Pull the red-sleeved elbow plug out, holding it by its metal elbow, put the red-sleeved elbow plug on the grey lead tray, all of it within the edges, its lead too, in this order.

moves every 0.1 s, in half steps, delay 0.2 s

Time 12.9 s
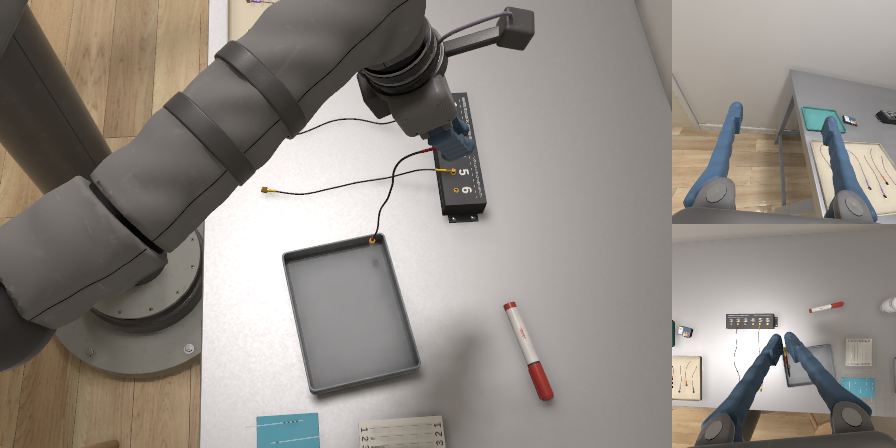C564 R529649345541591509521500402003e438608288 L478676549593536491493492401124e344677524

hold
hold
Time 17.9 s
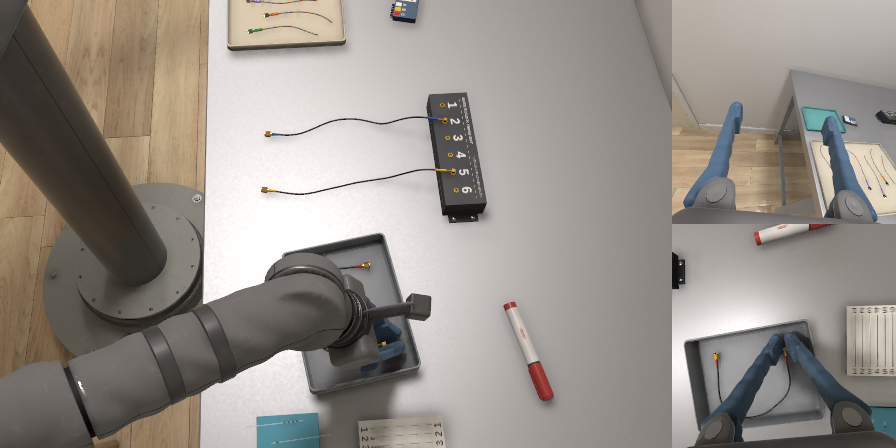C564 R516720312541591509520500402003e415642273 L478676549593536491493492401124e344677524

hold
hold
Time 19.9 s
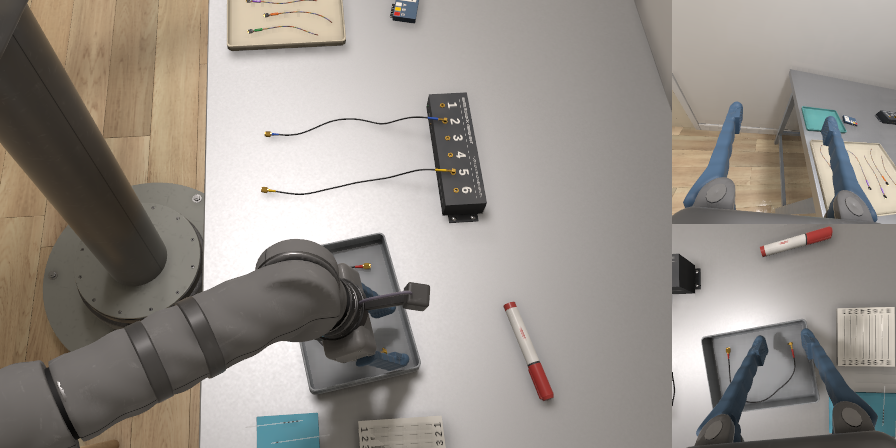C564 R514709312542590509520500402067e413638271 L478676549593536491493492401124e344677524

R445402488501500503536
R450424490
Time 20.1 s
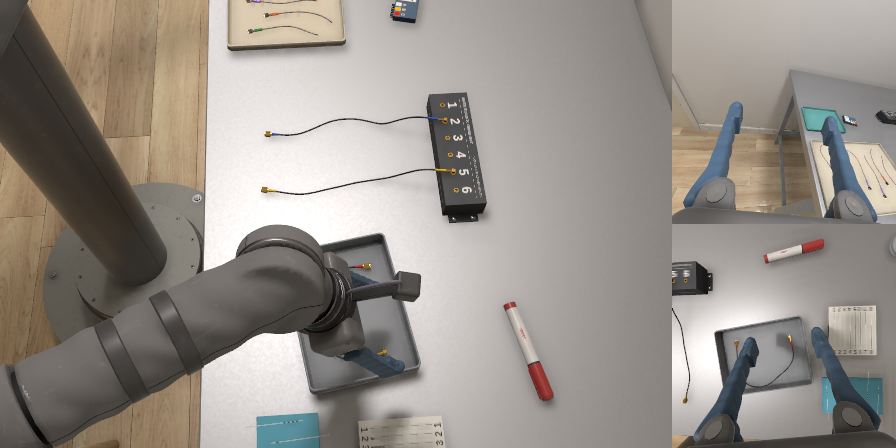C564 R509697311542590508520500402109e407631268 L478676549593536491493492401124e344677524

R460446492
R476472495
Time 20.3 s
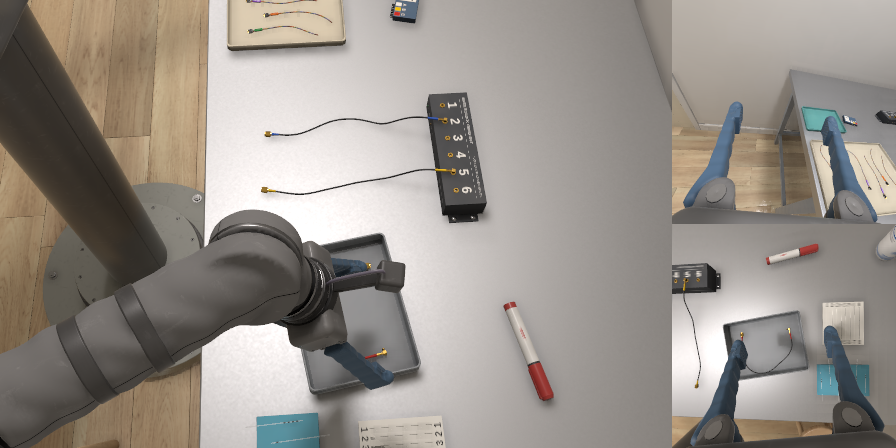C564 R505689310542590509520500402121e403628265 L478676549593536491493492401124e344677524

hold
hold
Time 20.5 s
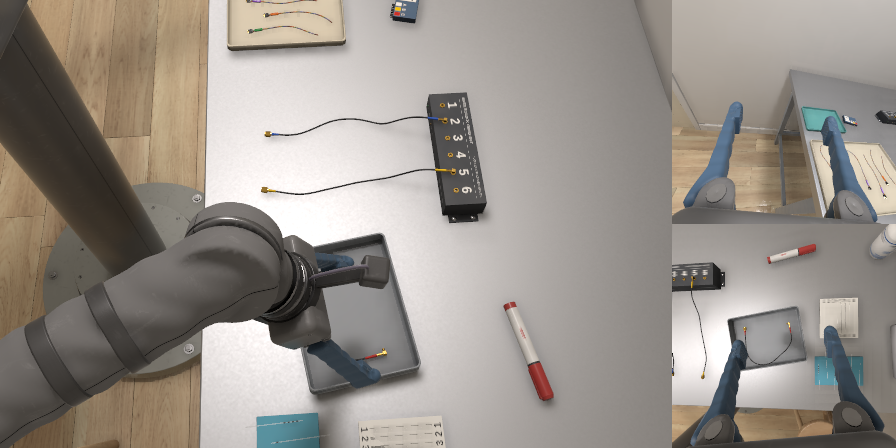C564 R502686309542590509520500402121e402627265 L478676549593536491493492401124e344677524

hold
hold
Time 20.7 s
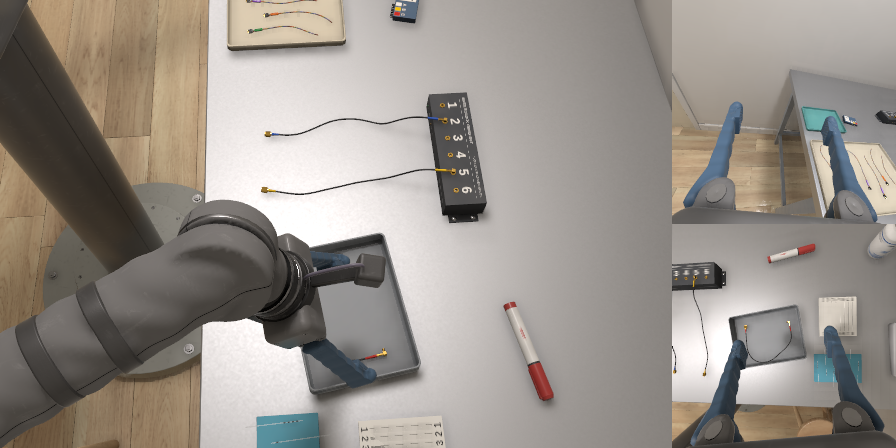C564 R502685309541591509520500402121e401627264 L478676549593536491493492401124e344677524

R500500500
hold
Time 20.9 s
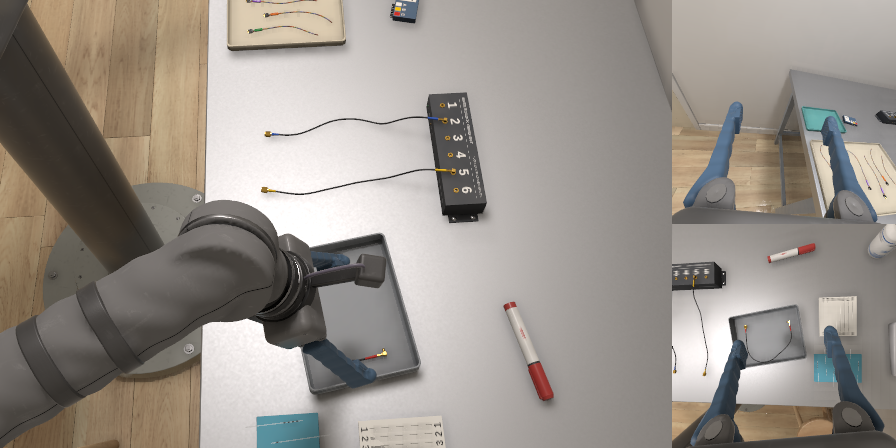C564 R502685309541591509520501402121e401627264 L478676549593536491493492401124e344677524

hold
hold
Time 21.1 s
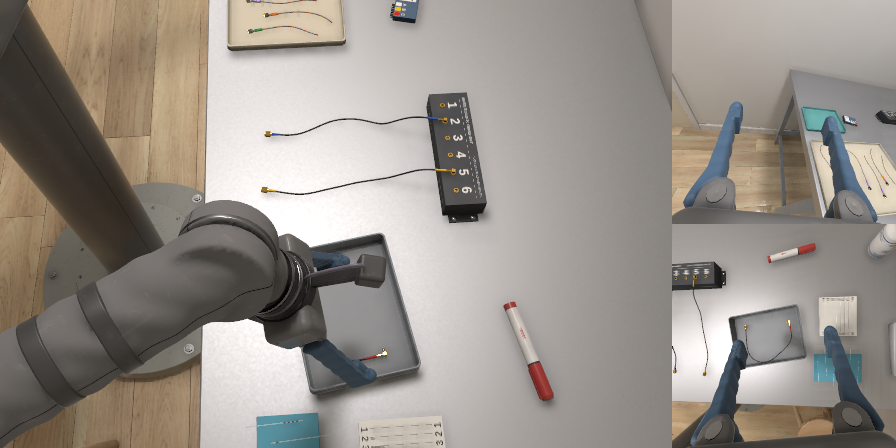C564 R502685309541591509520501402121e401627265 L478676549593536491493492401124e344677524

hold
hold
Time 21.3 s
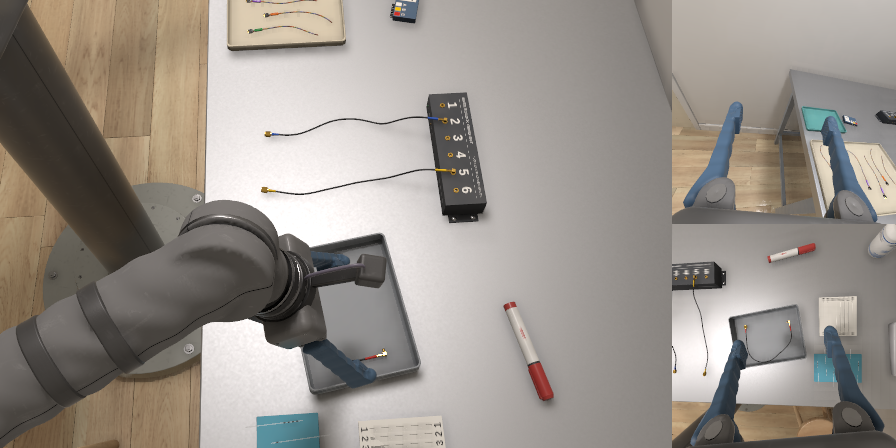C564 R502685309541591509520501402121e401627265 L478676549593536491493492401124e344677524

hold
hold
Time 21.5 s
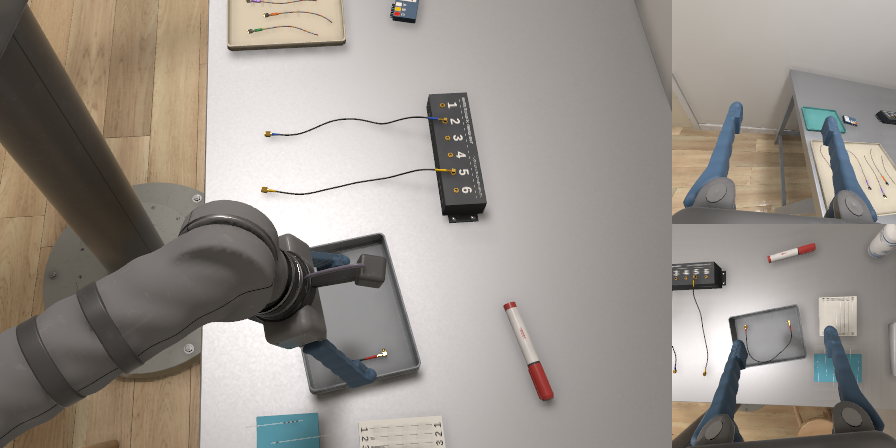C564 R502685309541591509520501402121e401627265 L478676549593536491493492401124e344677524

hold
hold
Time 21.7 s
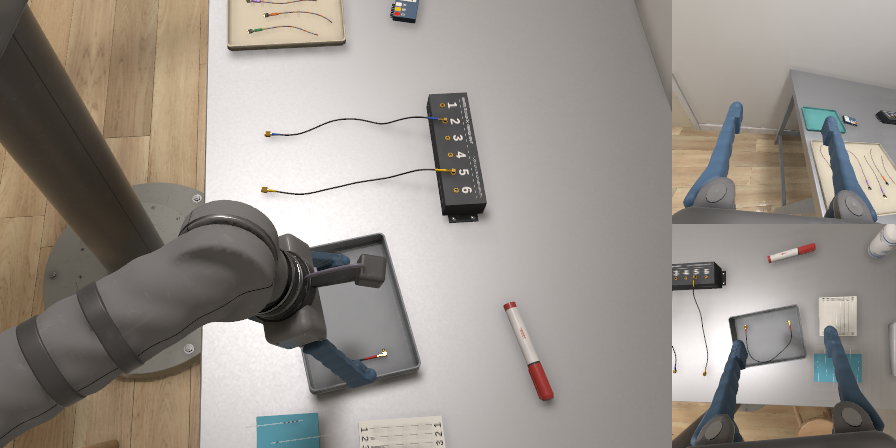C564 R502685309541591509520501402121e401627265 L478676549593536491493492401124e344677524

hold
hold
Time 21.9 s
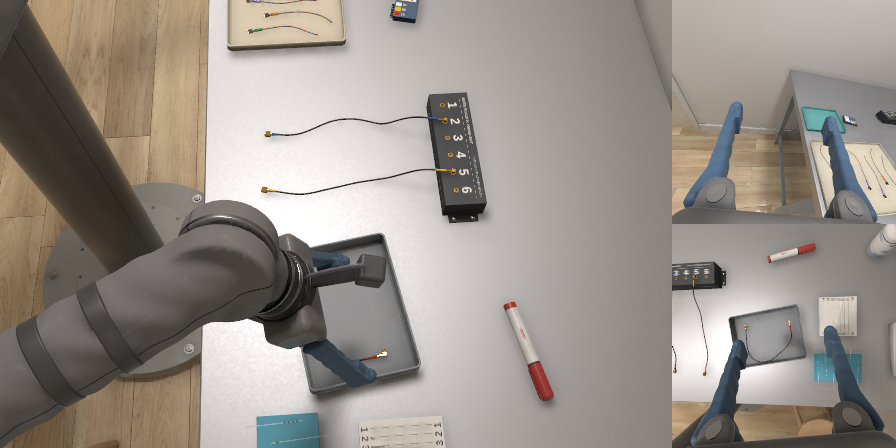C564 R502685309541591509520501402121e401627265 L478676549593536491493492401124e344677524

hold
hold
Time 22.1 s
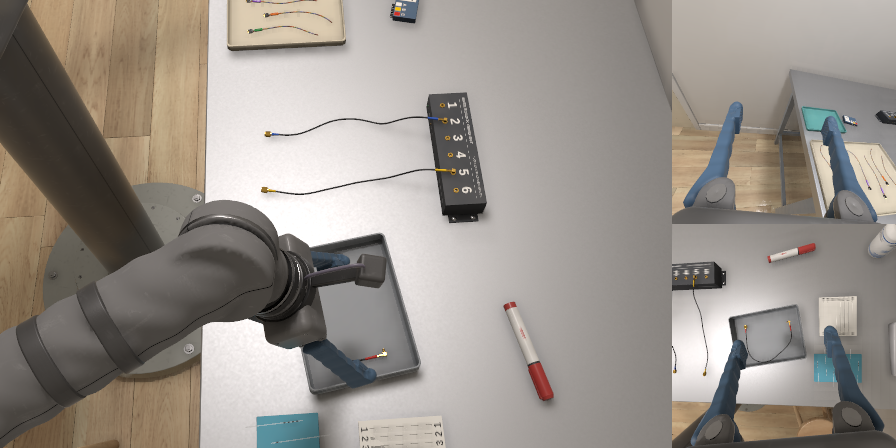C564 R502685309541591509520501402121e401627265 L478676549593536491493492401124e344677524

hold
hold
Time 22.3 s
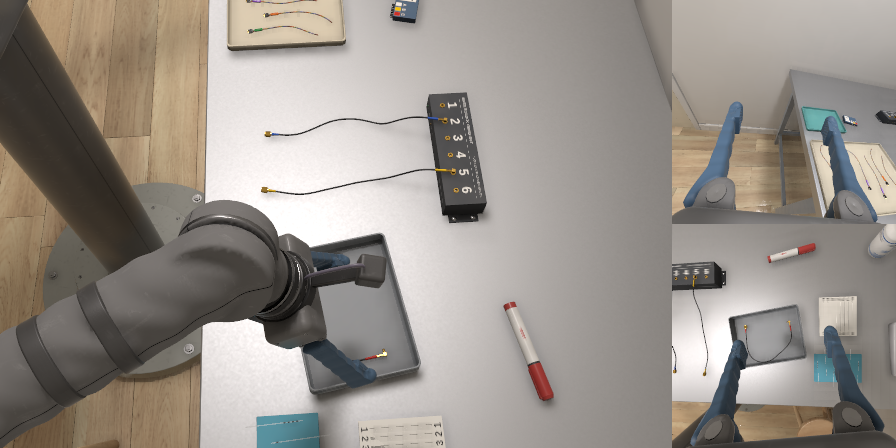C564 R502685309541591509520501402121e401627265 L478676549593536491493492401124e344677524

hold
hold
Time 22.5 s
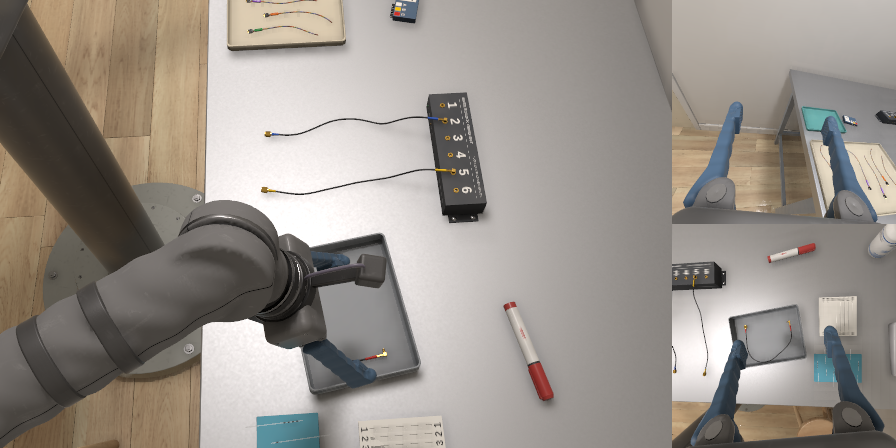C564 R502685309541591509520501402121e401627265 L478676549593536491493492401124e344677524

hold
hold
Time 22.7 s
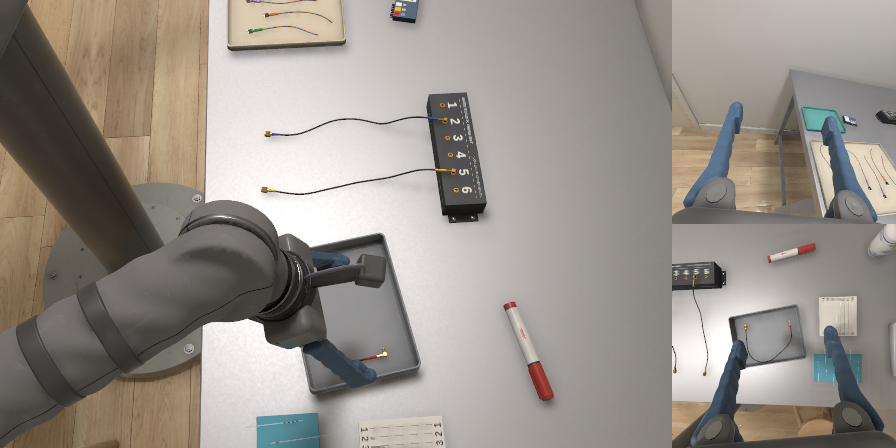C564 R502685309541591509520501402121e401627265 L478676549593536491493492401124e344677524

hold
hold
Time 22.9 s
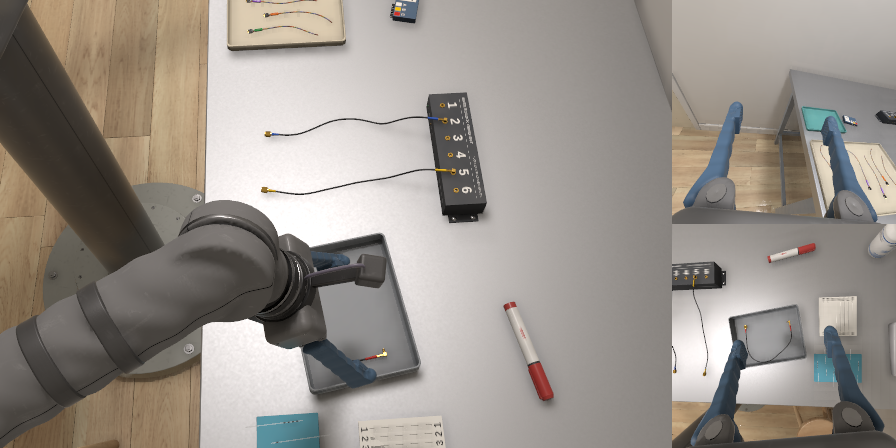C564 R502685309541591509520501402121e401627265 L478676549593536491493492401124e344677524

hold
hold
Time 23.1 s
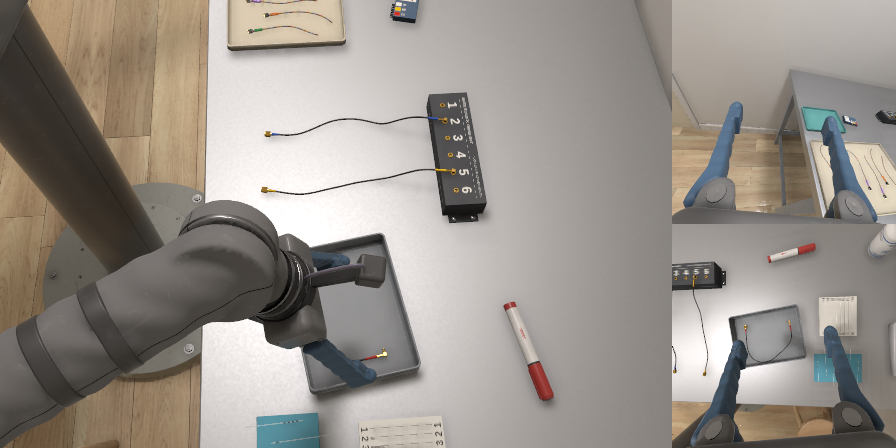C564 R502685309541591509520501402121e401627265 L478676549593536491493492401124e344677524

done
